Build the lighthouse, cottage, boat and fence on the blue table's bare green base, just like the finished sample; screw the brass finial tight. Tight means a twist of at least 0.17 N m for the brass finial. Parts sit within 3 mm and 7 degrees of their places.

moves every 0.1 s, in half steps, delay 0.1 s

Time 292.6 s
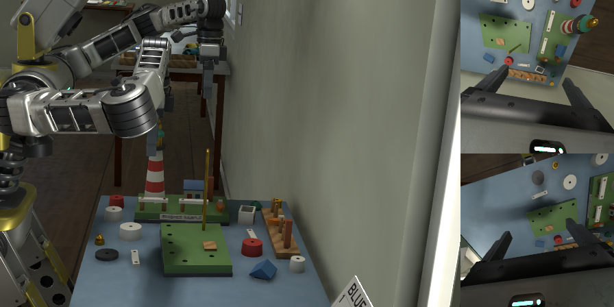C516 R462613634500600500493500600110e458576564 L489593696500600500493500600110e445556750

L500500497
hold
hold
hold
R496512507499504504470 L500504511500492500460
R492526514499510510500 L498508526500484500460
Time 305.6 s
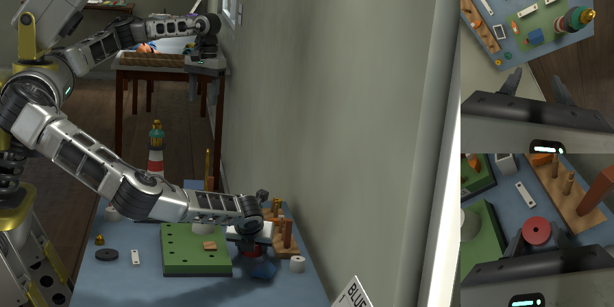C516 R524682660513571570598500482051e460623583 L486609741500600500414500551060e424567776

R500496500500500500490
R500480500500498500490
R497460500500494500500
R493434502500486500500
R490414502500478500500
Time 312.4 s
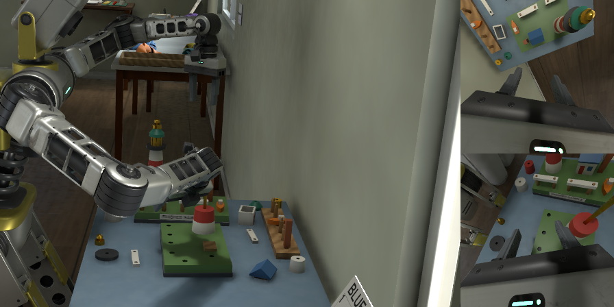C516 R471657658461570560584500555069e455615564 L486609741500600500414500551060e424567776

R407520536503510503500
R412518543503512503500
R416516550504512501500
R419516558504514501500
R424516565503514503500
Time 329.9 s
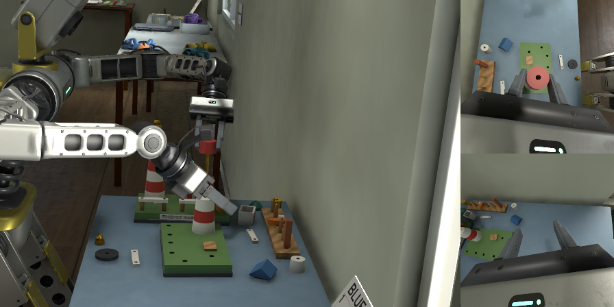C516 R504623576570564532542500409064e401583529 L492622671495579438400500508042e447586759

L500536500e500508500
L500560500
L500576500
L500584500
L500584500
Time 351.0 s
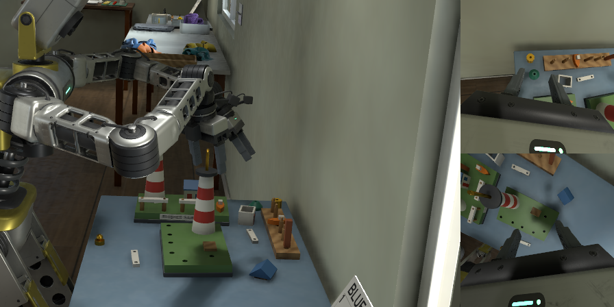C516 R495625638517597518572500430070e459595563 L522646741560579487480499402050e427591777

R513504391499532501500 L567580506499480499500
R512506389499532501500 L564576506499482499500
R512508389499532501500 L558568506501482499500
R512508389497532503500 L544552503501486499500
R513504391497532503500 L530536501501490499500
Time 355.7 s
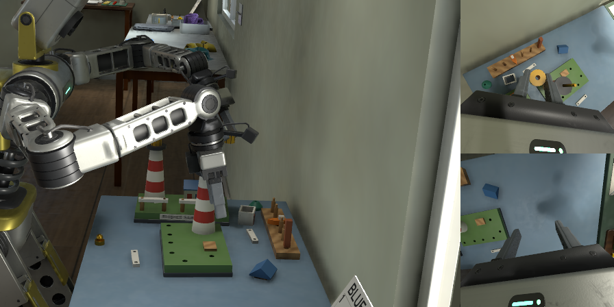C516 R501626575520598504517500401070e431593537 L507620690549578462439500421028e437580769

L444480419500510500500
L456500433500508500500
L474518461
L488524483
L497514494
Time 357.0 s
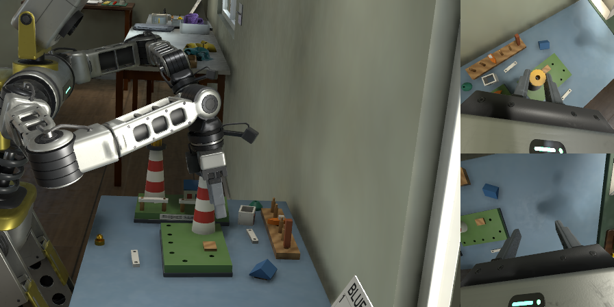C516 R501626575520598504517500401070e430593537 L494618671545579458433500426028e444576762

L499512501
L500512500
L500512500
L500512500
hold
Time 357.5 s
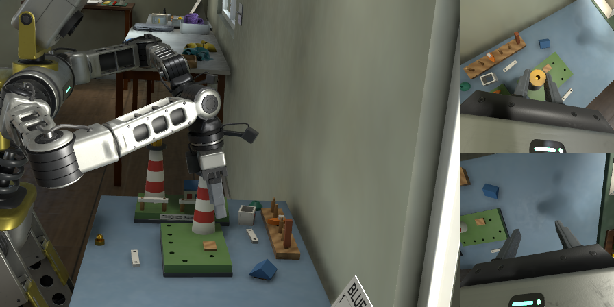C516 R501626575520598504517500401070e430593537 L493621671545579459433500426028e444578762

hold
hold
L500518500
L500538500
L500548500
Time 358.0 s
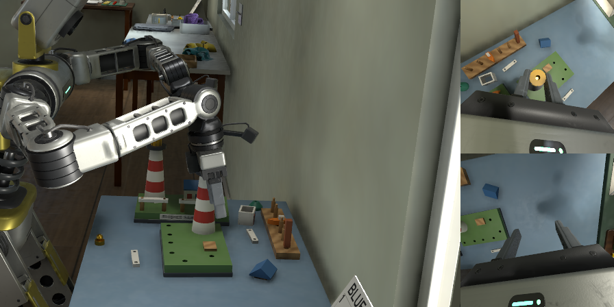C516 R501626575521598504517500401070e430593537 L493625671545579458433500426028e444579762

L500548500e501516501
L500538500500500497500
L500526500
L499514501500500500500
hold
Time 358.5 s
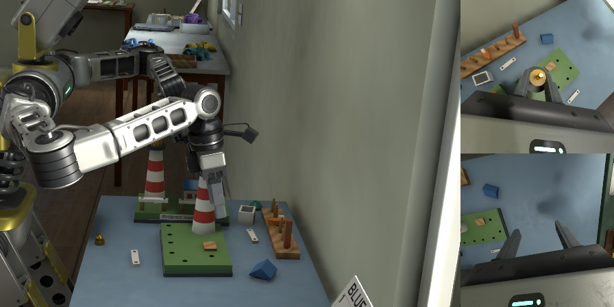C516 R501626575520598504517500401070e431593537 L493634671546578458433500426028e444584762

hold
L500506500501500501534
hold
hold
hold
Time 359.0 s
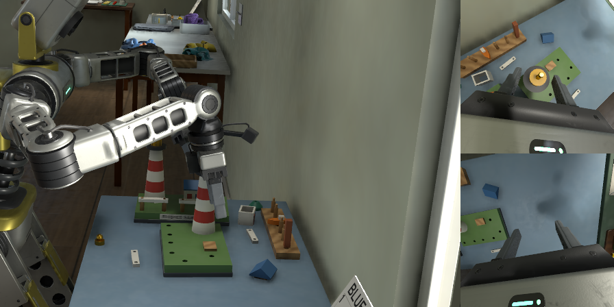C516 R501626575520598504517500401070e431593537 L493635671546579459433500426062e444584762

L497490503
L494474506
L486458514
L478452526503498503500
L480466547503496506500
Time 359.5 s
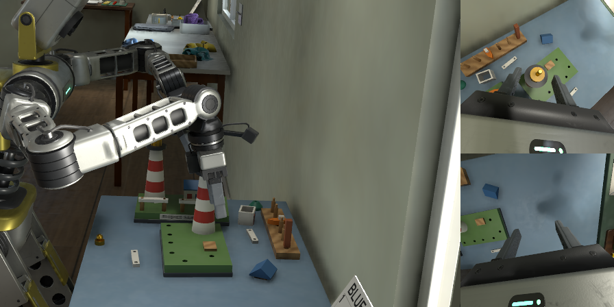C516 R501626575520598504517500401070e431593537 L491628674546579459433500426062e443582764

L487498574504492507500
L505526588506490508500
R500500500 L526542586507490510500e467508526
L544548578507490510500
L551550574507488510500
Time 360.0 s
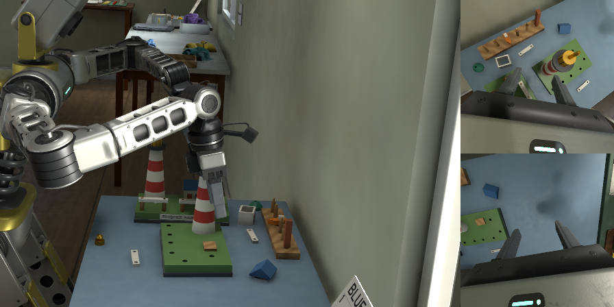C516 R501626575521598504517500401070e431593537 L493632694543584467439500421062e432582773

L554554571507486510500
L558556567507486510500
L558556564507486510500
L557558562507486510500
L555560561507486510500
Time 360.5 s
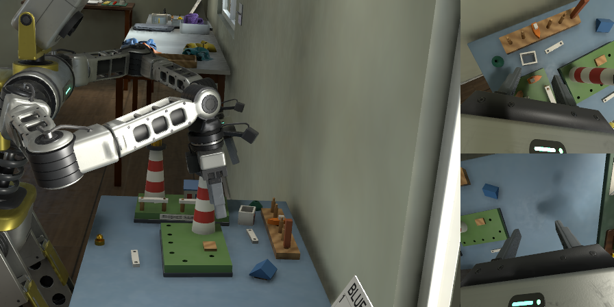C516 R501626574521598504517500401070e431593537 L507645711538589476448499415062e433586773

L552564558506486511500
L551566560506484511500
L548568560506482511500
L544568556504482510500
L539566551504484510500
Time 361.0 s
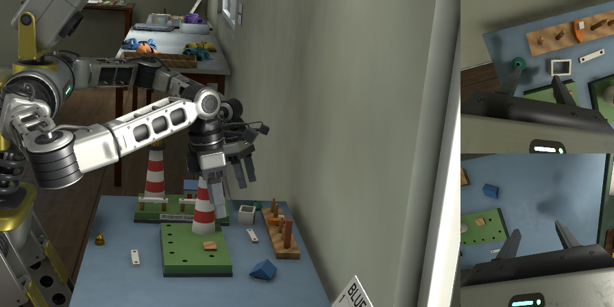C516 R501626574521598504517500401070e431593537 L523665729530595487463499407062e441594765

L532554545504486507500
L523540531503490506500
L513524518503494503500
hold
L501502501
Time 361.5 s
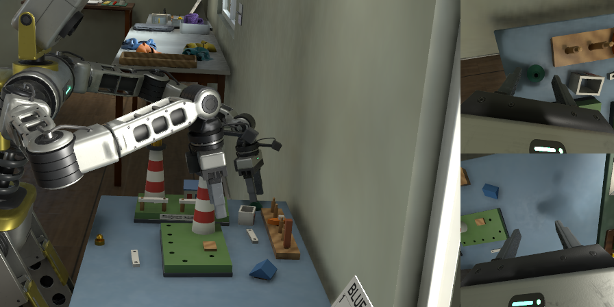C516 R501626574520598504517500401070e431593537 L529677738525597492472500404062e448601756

L501500501500500500500
hold
hold
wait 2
L500514500
L500528500
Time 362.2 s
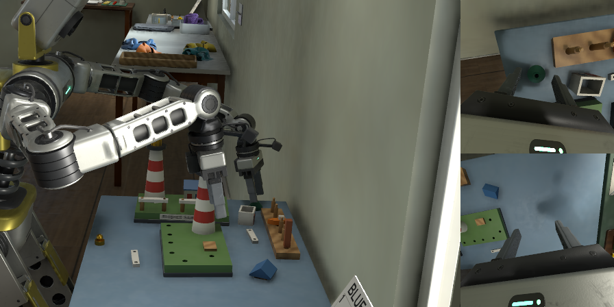C516 R501626574520598504517500401070e431593537 L529677738525597493472500404062e448601756

L499534499
L500528500
L500516500
hold
hold
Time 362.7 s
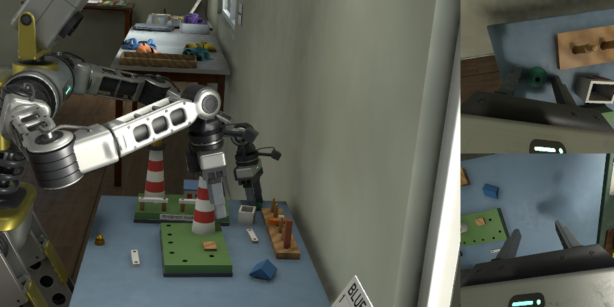C516 R501626574520598504517500401070e431593537 L529683738525597493472500404062e449605753

L500502500500500500460
L500502500500500500460
L500500500500500500460
L500500500500500500490
L500496500500500500490
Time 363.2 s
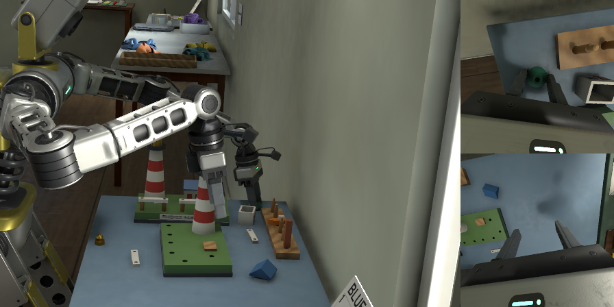C516 R501626574520598504517500401070e431593537 L529684738525597493472500404041e449605753

L499480499500502500490
L497462494500508500500
L488440480500518500500
L479424464500528500500e489452529
L471416453500532500500
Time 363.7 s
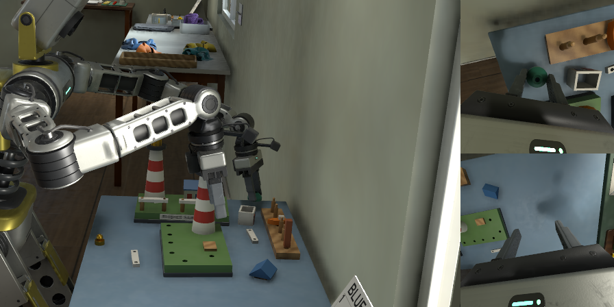C516 R501626575520598504517500401070e431593537 L527673735525596490462500407040e447601757

L466418446499534501500
L466418443499536501500
L466418440500536503500
L468420438501536501500
L469420437500536500500
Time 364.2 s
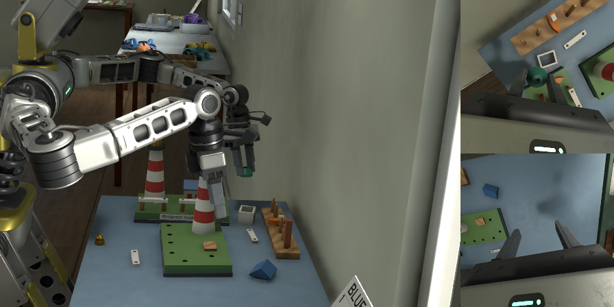C516 R501626575520598504517500401070e431593537 L519653722520597484437500422040e444589762

L466422437499534501500
L466422434499534501500
L465426433499536501500
L465428433500536500500
L464432430500534500500
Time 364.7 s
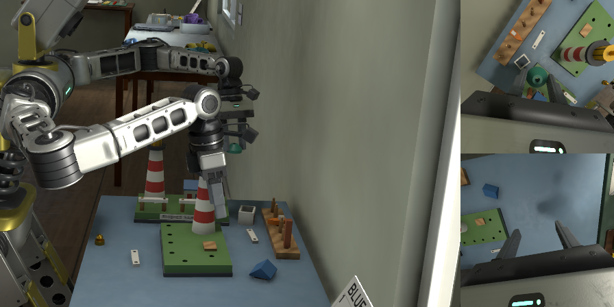C516 R501626574520598504517500401070e431593537 L509630702513597477413500451040e445580761

L462436424500534500500e515462470
L460446420499536501500
L457458417499536501500
L457478417500532500500
L460498423500530500500
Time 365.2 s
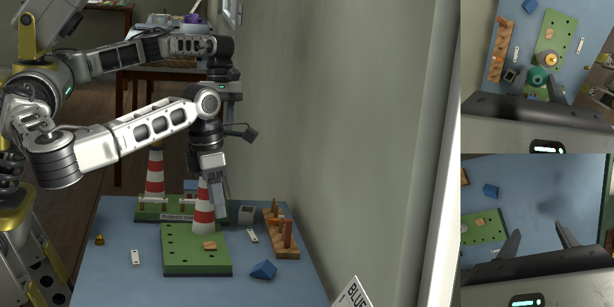C516 R501626575520598504517500401070e431593537 L497615681505596474402500482040e450572752

L473520450500522500500
L488530478499514501500
L496520493
L500508497500502500500
hold
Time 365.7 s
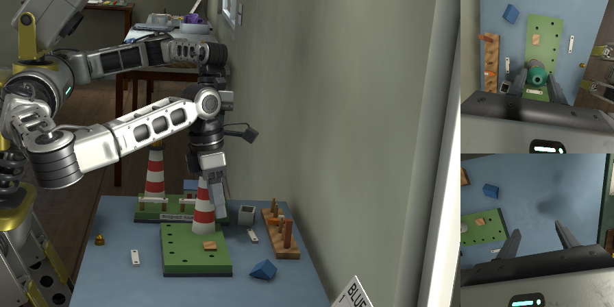C516 R501626575520598504517500401070e431593537 L492619672500596474400500497040e453574746

hold
hold
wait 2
L500504500
L499510501
L499514501
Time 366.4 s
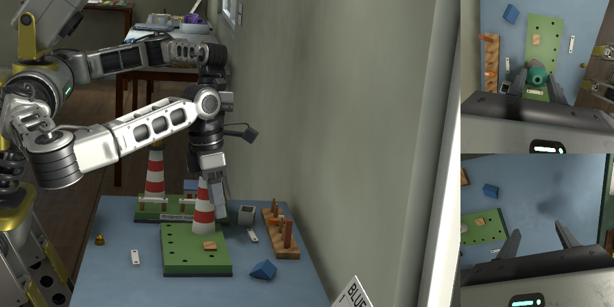C516 R501626574520598504517500401070e431593537 L492620671501597474400500497040e453574746

L500512500
L500512500
L500510500
L501506501
hold
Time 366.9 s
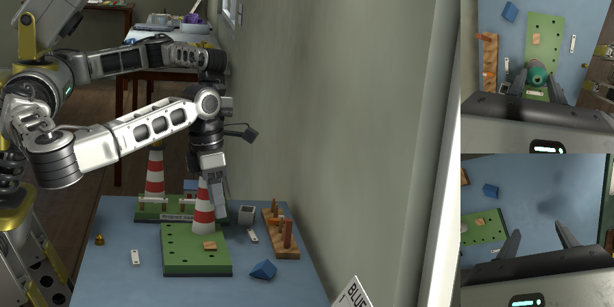C516 R501626574520598504517500401070e431593537 L492623672501597474400500497040e453576746

L500500500
hold
L500502500
L500514500
L500528500
L500530500
L500524500
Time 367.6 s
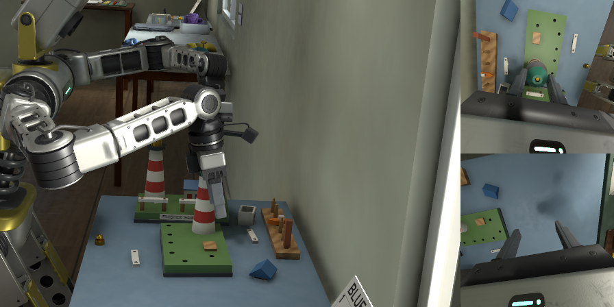C516 R501626574520598504517500401070e431593537 L492627672501597474400500497040e454577747

L500514500
hold
hold
L500504500500500500529
hold
L500502500
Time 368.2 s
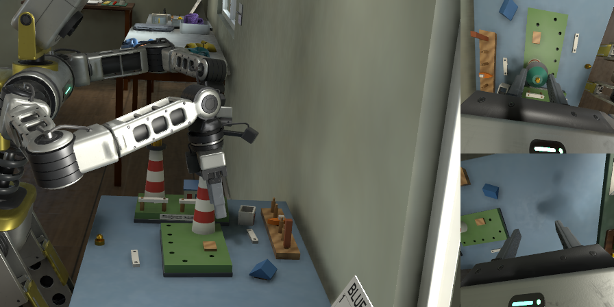C516 R501626574521598504517500401070e431593537 L492629672501597474400500497040e454579747

hold
L500492500
L500480500
L500462500
L500446500
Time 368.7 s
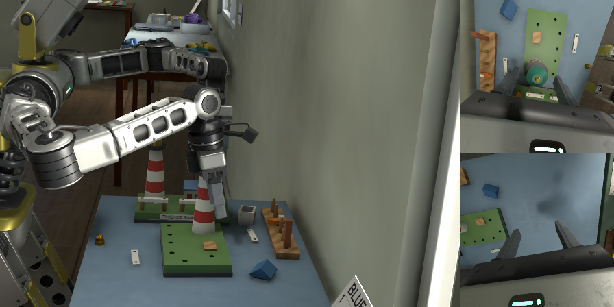C516 R501626574520598504517500401070e431593537 L492628672501597474400500497069e454578747

L500444500
L500452500
L500468500
L500486500
hold
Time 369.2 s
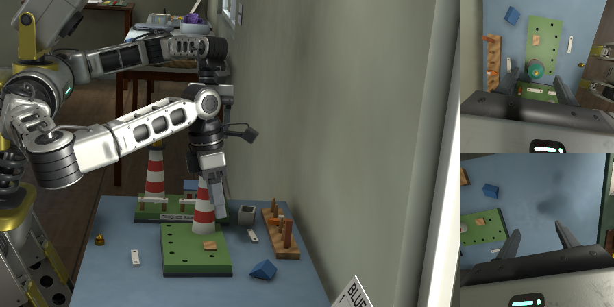C516 R501626574521598504517500401070e431593537 L492615672501597474400500497069e453572746

L500500500
hold
Le494484503
Le490462499
Le487452496
Le486450492
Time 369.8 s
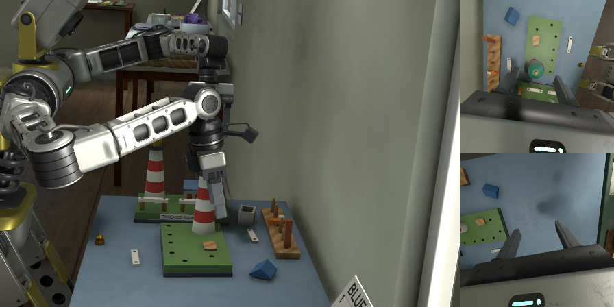C516 R501626575521598504517500401070e431593537 L492615672501597474400500497069e452568746

Le484450490
Le484452488
Le483452483
Le485460483
hold
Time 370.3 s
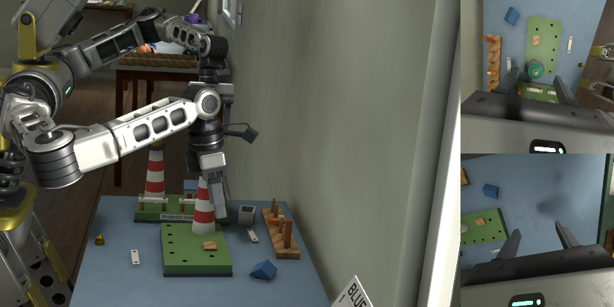C516 R501626574520598504517500401070e430593537 L492615672501597474400500497069e448555743

hold
hold
B500500495
B500500481
R499500499 L500500497 B500500463
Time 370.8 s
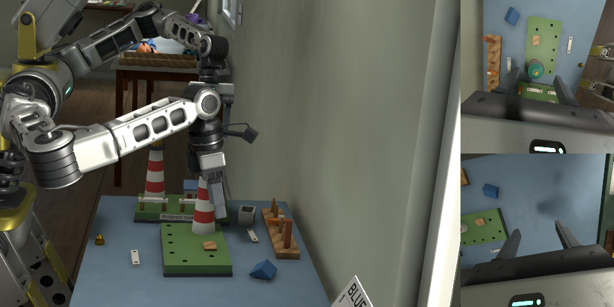C516 R500626574521598503516500401070e430593536 L492615671501597474400500497069e447553741

R498500496 B500500450
B500500446
B500500451
B500500465
B500500484
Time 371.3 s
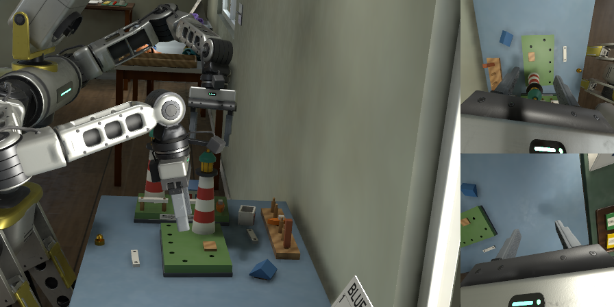C516 R486626556521598500501500400070e408593529 L493615653497597474401500513069e461553728

R502500504 L502500504
hold
hold
hold
L498500520503494500505
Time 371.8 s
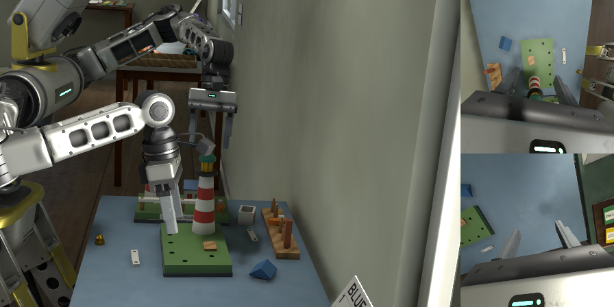C516 R481626552521598499496500400070e405593529 L493615649495597474401500517069e463553726

L495502545506486500500
L492504569507476498500
L489506587510470498500
L492510595511466500500
L495516595511466503500e464490555
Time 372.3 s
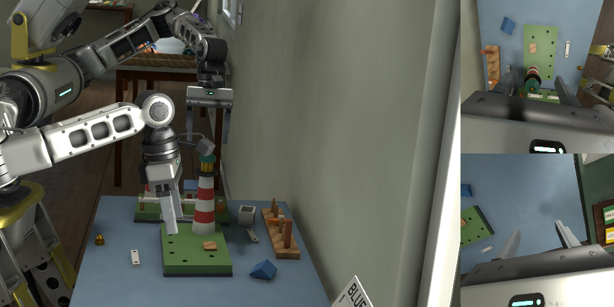C516 R481626552521598499496500400070e405593529 L492615660499598478400500504074e458550737

L501524592513466504500
L505532585513464504500e481514543
L513542576511464503500e495534540
L520550569511464503500e505544532
L525554557511464505500e512544520
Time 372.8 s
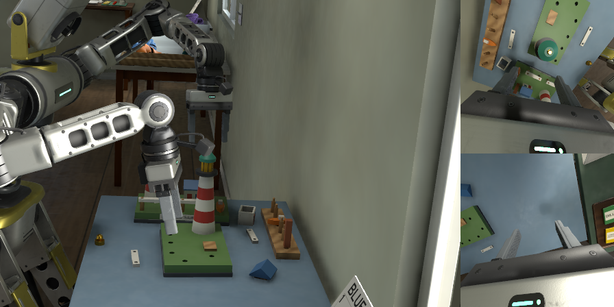C516 R481626552521598499496500400070e405593529 L492622685503599489404500471074e451553750

L529558547509466505500e517544508
L532560539509466505500e521538498
L533562532509464505500e524538492
L534562525509464505500e528540485
L534560522509464505500
